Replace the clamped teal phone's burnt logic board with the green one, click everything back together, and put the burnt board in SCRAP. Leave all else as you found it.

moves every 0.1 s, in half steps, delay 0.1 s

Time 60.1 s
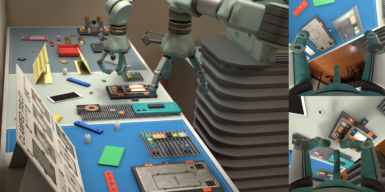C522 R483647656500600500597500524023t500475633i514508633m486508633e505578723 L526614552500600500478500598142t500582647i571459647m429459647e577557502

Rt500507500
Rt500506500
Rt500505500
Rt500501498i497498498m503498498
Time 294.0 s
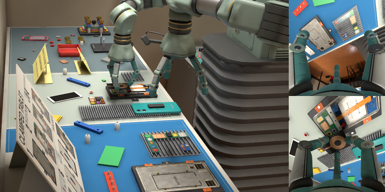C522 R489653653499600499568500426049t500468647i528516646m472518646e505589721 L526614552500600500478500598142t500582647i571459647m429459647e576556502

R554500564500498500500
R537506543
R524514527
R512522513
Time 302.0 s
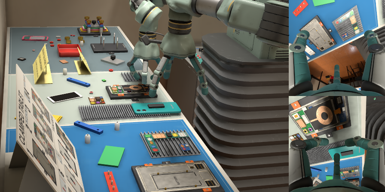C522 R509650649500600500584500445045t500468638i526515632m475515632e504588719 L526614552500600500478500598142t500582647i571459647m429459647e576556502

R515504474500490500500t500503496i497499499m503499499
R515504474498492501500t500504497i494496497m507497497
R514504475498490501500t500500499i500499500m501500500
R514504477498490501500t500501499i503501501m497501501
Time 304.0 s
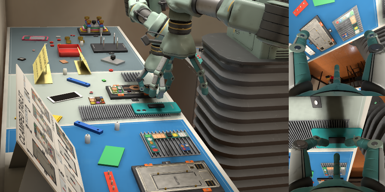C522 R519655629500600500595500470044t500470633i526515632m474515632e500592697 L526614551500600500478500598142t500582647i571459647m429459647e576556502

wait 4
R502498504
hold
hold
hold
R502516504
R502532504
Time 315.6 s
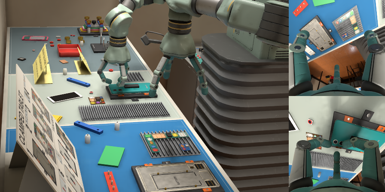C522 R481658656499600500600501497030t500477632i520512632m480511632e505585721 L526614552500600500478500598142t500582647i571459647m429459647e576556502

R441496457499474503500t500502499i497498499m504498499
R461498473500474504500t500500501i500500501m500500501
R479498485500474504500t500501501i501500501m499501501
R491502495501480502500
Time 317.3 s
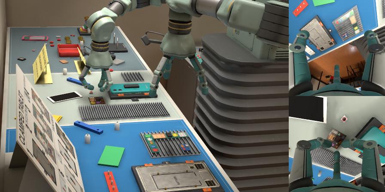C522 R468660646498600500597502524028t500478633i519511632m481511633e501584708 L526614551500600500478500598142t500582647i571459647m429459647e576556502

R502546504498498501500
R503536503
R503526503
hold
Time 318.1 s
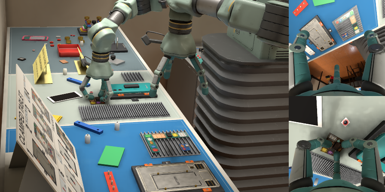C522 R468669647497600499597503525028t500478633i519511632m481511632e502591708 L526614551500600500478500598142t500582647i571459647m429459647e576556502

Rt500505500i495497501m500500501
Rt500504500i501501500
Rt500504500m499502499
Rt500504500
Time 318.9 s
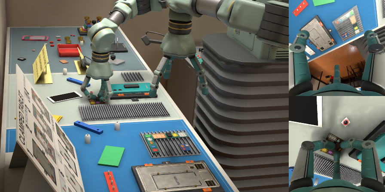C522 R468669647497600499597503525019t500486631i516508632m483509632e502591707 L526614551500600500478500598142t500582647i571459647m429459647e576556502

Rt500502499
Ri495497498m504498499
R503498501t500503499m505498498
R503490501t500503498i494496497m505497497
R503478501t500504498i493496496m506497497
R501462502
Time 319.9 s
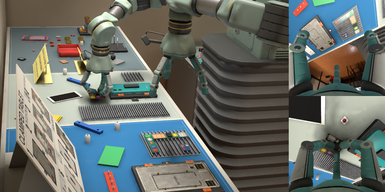C522 R468663647497600499597503525017t500486631i514508632m484508632e501587708 L526614551500600500478500598142t500582647i571459647m429459647e576556502

hold
R503512501500502500500t500505497i492494495m507496496
R504526500500504500500t500506496i491494494m508495495
R504532500i491493494
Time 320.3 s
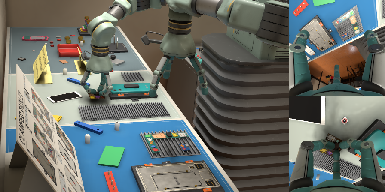C522 R468664647497600499597503524017t500486631i514508632m484508632e501587708 L526614551500600500478500598142t500582647i571459647m429459647e576556502

R503526501t500505497i493495495m506496496
Rt500502499i498498499m502499499
Rt500499500i501500500m499501500
Rt500498500i502501500m498501500
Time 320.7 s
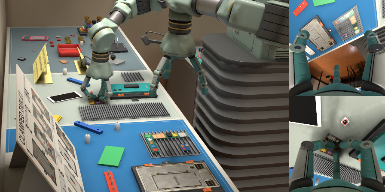C522 R468669647497600499597503523017t500485632i514508632m484508632e501591707 L526614551500600500478500598142t500582647i571459647m429459647e576556502

Rt500497500i503502500m497502500
Rt500496500m499501500
hold
Rt500498501m501500501
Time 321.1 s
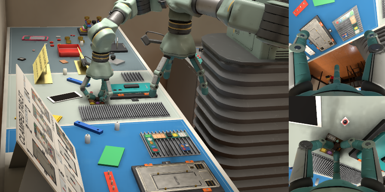C522 R468669647497600499597503523023t500482632i517509632m482509632e501591707 L526614551500600500478500598142t500582647i571459647m429459647e576556502

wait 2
R501488502m500501500
R503474503500502500500t500496500i504502501m497503500
R506456504503508501500t500491500i508505501m492505500
R515446505505514502500
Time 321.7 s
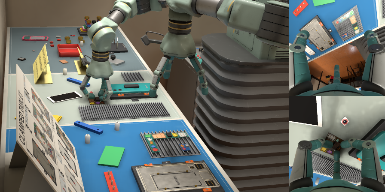C522 R468667647497600499597503523025t500480633i518510632m482510632e501590708 L526614551500600500478500598142t500582647i571459647m429459647e576556502

R533446512510518504500
R553454519510522504500t500498500
R581470530510524504500
R601486537510524504500
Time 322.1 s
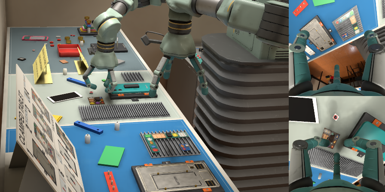C522 R473658648495600504599504513041t500471633i525514633m475514632e501583710 L526614551500600500478500598142t500582647i571459647m429459647e576556502

R617496543510524504500
R622498545510524504500
R622498545510524504500
R617498543512524502500
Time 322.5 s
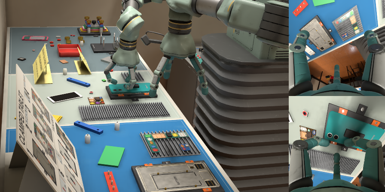C522 R492657655493599511600507498042t500471633i525514633m475514632e503582717 L526614552500600500478500598142t500582647i571459647m429459647e576556502

R601498537512524502500
R581500530512524502500
R553506519510522504500
R532514511510522504500
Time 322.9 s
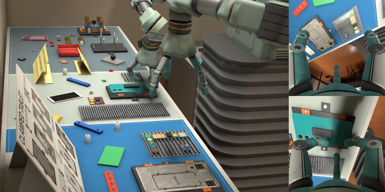C522 R511657662493598519598510484042t500471633i525514633m475514632e504584718 L526614552500600500478500598142t500582647i571459647m429459647e576556502

R515520505508516503500
R507524501504510500500
R503524501
R503522501
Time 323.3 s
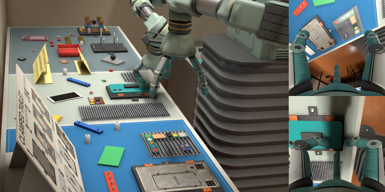C522 R515660664494597525596513474042t500471633i525514633m475514632e503587715 L526614551500600500478500598142t500582647i571459647m429459647e576556502

R501512502
hold
hold
hold
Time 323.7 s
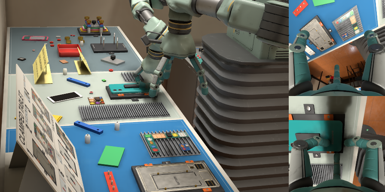C522 R515663664494597525596513473042t500471633i525514633m475514632e503589715 L526614552500600500478500598142t500582647i571459647m429459647e576556502

R502500504
R500500506
R499502509
R497500510
R498500512
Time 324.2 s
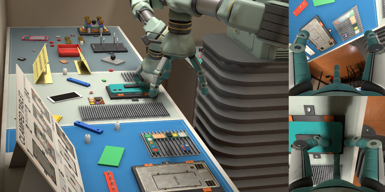C522 R515664664494597525596513473042t500471632i525514633m475514632e503589716 L526614551500600500478500598142t500582647i571459647m429459647e576556502

R498498512
R498498512
R498498512
hold
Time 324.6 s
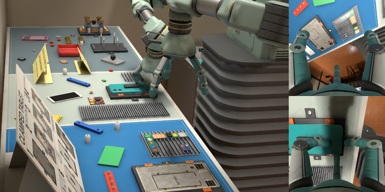C522 R514664666494597525596513474043t500472632i525514633m473515633e504589717 L526614551500600500478500598142t500582647i571459647m429459647e576556502

R501500508m503499500
Rm504498500
Rt500499500
Rm505497499
Rm506497499
Rm506496499
Rm507496498
R500500506503500501500
R499500509505500502500m507496498
R501498513507502501500m508495498
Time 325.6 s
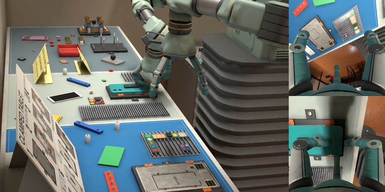C522 R514664666494597525596513474044t500471632i525514633m472516633e504589718 L526614551500600500478500598142t500582647i571459647m429459647e576556502

R500498515507502501500
R500498517507502501500m509495497
R499500518509500501500m510494497
R499500518507500501500m512493496
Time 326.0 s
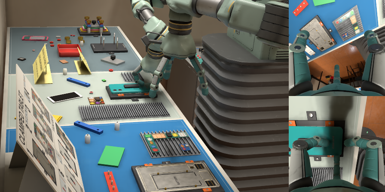C522 R514663667493596528595515474046t500471632i525514633m471517634e504588717 L526614551500600500478500598142t500582647i571459647m429459647e576556502

hold
Rt500501500m515491495
Rm516491495
Rm517490494
R502498504500500500500m518490494
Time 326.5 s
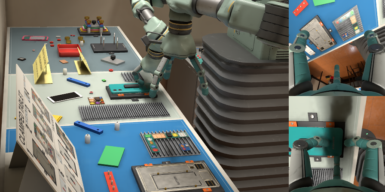C522 R514663667492595530596516475046t500471633i525514633m469518634e503587716 L526614551500600500478500598142t500582647i571459647m429459647e576556502

Rm519489493
Rm519489493
Rm518489492
hold
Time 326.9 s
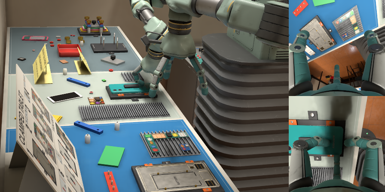C522 R514663666492595530596516476044t500471633i525514633m472516634e503587715 L526614551500600500478500598142t500582647i571459647m429459647e576556502

hold
R502496504m518489491
R504492494
R505480491
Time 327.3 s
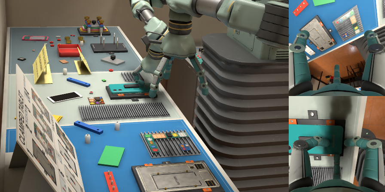C522 R514663666492595530596516476041t500471633i525514633m476514633e503587714 L526614551500600500478500598142t500582647i571459647m429459647e576556502

R503462490m501499499
R495448493497496499500m491506505
R484442498495492498500m487508506
R468450500489480494500
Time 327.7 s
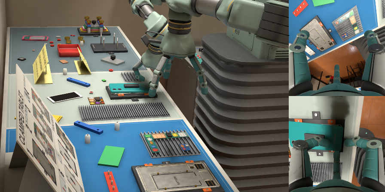C522 R514656665492595529596516476036t500472633i525514633m483510630e502584713 L526614552500600500478500598142t500582647i571459647m429459647e576556502

R452464504484470492500m494503502
R439476505480464489500
R433482506480462487500
R432484504478462487500
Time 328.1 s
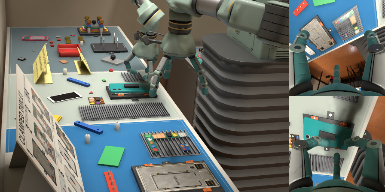C522 R505650665493598519599508493041t500471633i525514633m475514632e504578721 L526614551500600500478500598142t500582647i571459647m429459647e576556502

R432484504478462489500
R437484504478464489500
R443484504481466490500
R462490502487478494500
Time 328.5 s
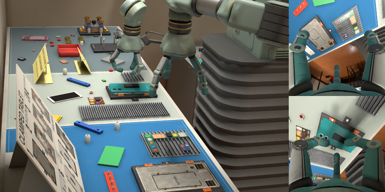C522 R493648665498600504599501516042t500471633i525514633m475514632e508577729 L526614552500600500478500598142t500582647i571459647m429459647e576556502

R484494502
hold
hold
hold
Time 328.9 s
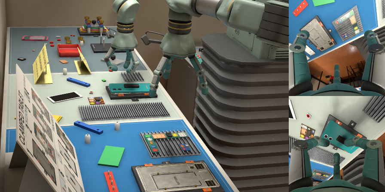C522 R489647665500600500597500522042t500471633i525514633m475514632e509576732 L526614552500600500478500598142t500582647i571459647m429459647e576556502

hold
hold
R504500500
hold
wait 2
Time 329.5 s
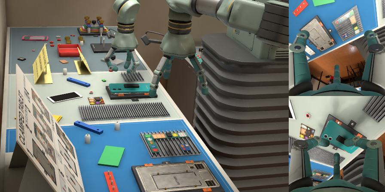C522 R489647665500600500597500522042t500471633i525514633m475514632e509577732 L526614552500600500478500598142t500582647i571459647m429459647e576556502

R503498501500508500500t500499500i501501499m499501500
R505500502500518500500
R510504504500530500500i501501500
R517508506500536500500
R525510507500538500500
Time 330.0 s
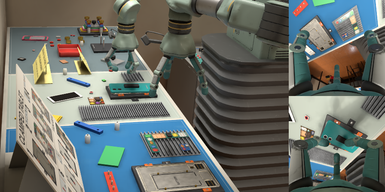C522 R490648665500600500599500513044t500471632i526515632m474515633e509577732 L526614552500600500478500598142t500582647i571459647m429459647e576556502

R530510510499538498500
R532510509500538500500
R527510508500538500500
R522508506500538500500
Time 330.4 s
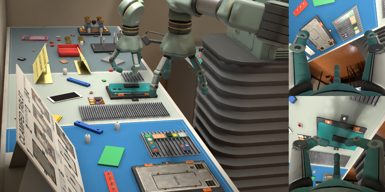C522 R494650666500600500599500489044t500471632i526515633m474515633e511581734 L526614552500600500478500598142t500582647i571459647m429459647e576556502

R512506504500536500500
R507506501500526500500
R503508501500516500500
hold
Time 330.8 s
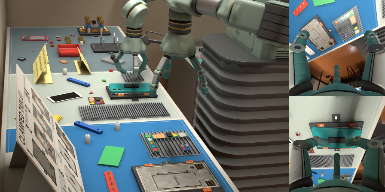C522 R497652667500600500595500467044t500471632i526515633m474515633e512583735 L526614552500600500478500598142t500582647i571459647m429459647e576556502

hold
R503498501
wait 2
R503514501
R503532501
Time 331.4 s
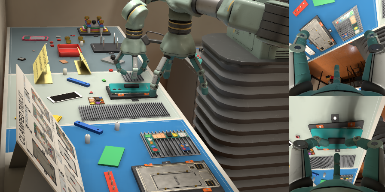C522 R497653667500600500594500465044t500471632i526515633m474515633e512584735 L526614552500600500478500598142t500582647i571459647m429459647e576556502

R503546501
R503546501
R501536502
R503524501
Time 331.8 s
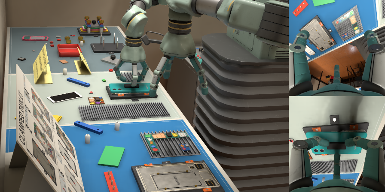C522 R497661667500600500594500465044t500471632i526515633m474515633e512588735 L526614552500600500478500598142t500582647i571459647m429459647e576556502

R501510502
R503504501
hold
Rt500505500i496498500m504498500
Rt500506500i496497500
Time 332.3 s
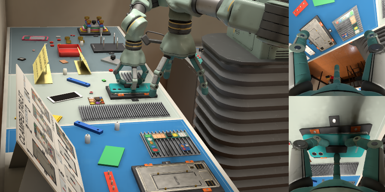C522 R497663667500600500594500465044t500471632i526515633m474515632e512590735 L526614552500600500478500598142t500582647i571459647m429459647e576556502

Ri496497500m504498500
Rt500503500i496497500m504498500
Rt500503500i496498500m504498500
Ri496498500m504497500
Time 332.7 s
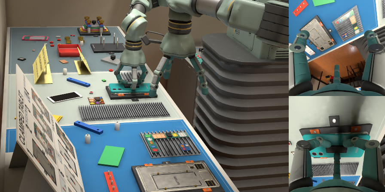C522 R497663667500600500594500465034t500476632i522512632m478513632e512590735 L526614552500600500478500598142t500582647i571459647m429459647e576556502

Rt500498500i499500500m500499500
Rt500500499i497499498m503498498
Rt500503498i495497497m506497497
Rt500505497i493496496m507496496
Rt500504498
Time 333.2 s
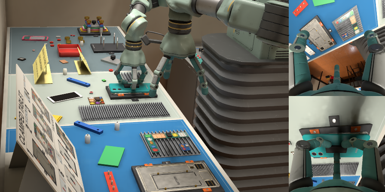C522 R497663667500600500594500465029t500477632i519510632m480512632e512590735 L526614552500600500478500598142t500582647i571459647m429459647e576556502

Rt500505498i493497497m508495496
R503496501i494499497
R502490499
R500480500
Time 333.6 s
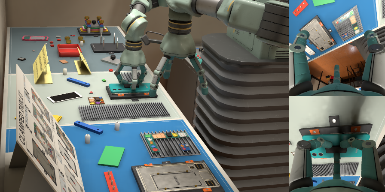C522 R497663667500600500594500465026t500479632i517508631m480511632e512590735 L526614552500600500478500598142t500582647i571459647m429459647e576556502

R500468500
R503462501t500503498
R503470501
hold
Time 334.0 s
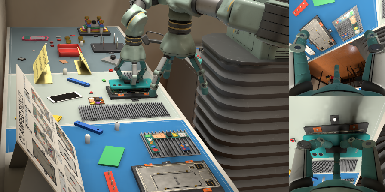C522 R497658667500600500594500465026t500479632i517508631m480511632e512588735 L526614552500600500478500598142t500582647i571459647m429459647e576556502

hold
hold
Ri494501497
hold
R503496501500498500500
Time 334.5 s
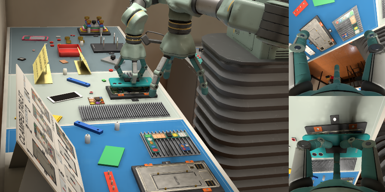C522 R497657667500600500594500465026t500479631i517508631m480511632e512587735 L526614552500600500478500598142t500582647i571459647m429459647e576556502

R503496501500496500500
R503500501500494500500
R504510500500494500500
R504518498500494500500
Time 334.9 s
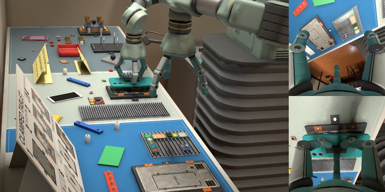C522 R497657667500600500594500467026t500479631i517508631m480511632e512587735 L526614552500600500478500598142t500582647i571459647m429459647e576556502

R502526499
R502522499i494501498
R503514501
hold
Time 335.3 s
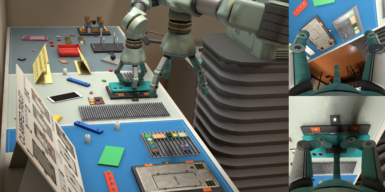C522 R497662667501600500595499469026t500479631i517508631m480511632e512589735 L526614552500600500478500598142t500582647i571459647m429459647e576556502

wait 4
R500496500
hold
hold
Ri494502498
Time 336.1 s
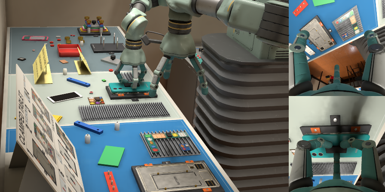C522 R497662667500600500595500469026t500479631i517508631m480511632e512590735 L526614552500600500478500598142t500582647i571459647m429459647e576556502

hold
hold
R501502502501500502500
R502506504
R503506503
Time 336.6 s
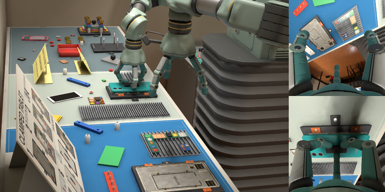C522 R497662667500600500595500469026t500479631i517508631m479511632e512590735 L526614552500600500478500598142t500582647i571459647m429459647e576556502

hold
hold
hold
R503496501500498500500
hold
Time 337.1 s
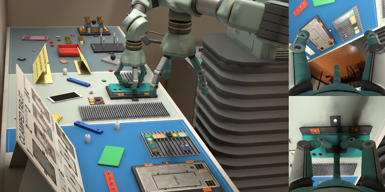C522 R497663667500600500595500469026t500479631i517508631m479511632e512590735 L526614552500600500478500598142t500582647i571459647m429459647e576556502

R503494501
R503496501501498502500
R502498499e496494495
R502502499
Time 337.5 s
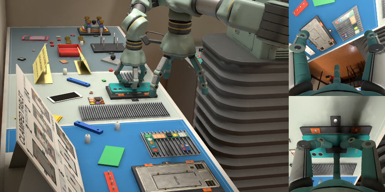C522 R497663668499600501596501470026t500479631i517508631m479511632e512590735 L526614552500600500478500598142t500582647i571459647m429459647e576556502

Ri495498497
hold
R501498502
hold
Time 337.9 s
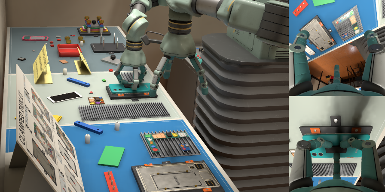C522 R497663667499600501596501471026t500479632i517508631m480511632e512589734 L526614552500600500478500598142t500582647i571459647m429459647e576556502

hold
hold
R502496499499502498500
R502494499499504498500
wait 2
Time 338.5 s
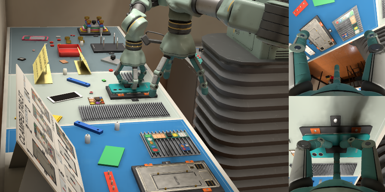C522 R497663667500600501595500469026t500479631i517507631m480511632e512589734 L526614552500600500478500598142t500582647i571459647m429459647e576556502

Ri494501497
hold
hold
hold
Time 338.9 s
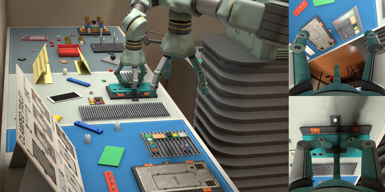C522 R497663667500600501595500469026t500479631i517507631m480511632e512589734 L526614552500600500478500598142t500582647i571459647m429459647e576556502

R502500499501500502500
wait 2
R503500501
hold
R503498501
hold
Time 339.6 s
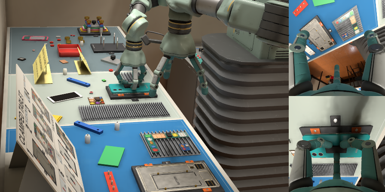C522 R497663667499600501595501469026t500479631i517507631m480511632e512590734 L526614552500600500478500598142t500582647i571459647m429459647e576556502

hold
R503502501
R503506501
R503508503
Ri494501498m507494497
hold
R503506501
